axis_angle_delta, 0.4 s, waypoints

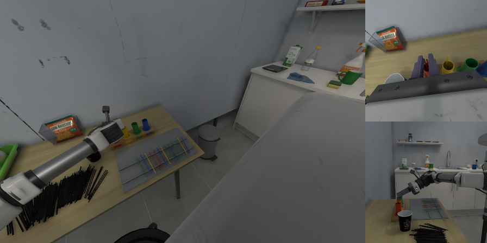R 839 -77 153, 89 -5 -45, -6 -100 0, 13. Base. Camera 234 -56 570, 58 -50 -64, -66 -75 0

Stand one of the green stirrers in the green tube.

position: -2.9 -0.3 0.3; rotation: 0.05 1.00 0.00 14.8
base: 0.0 0.0 0.0
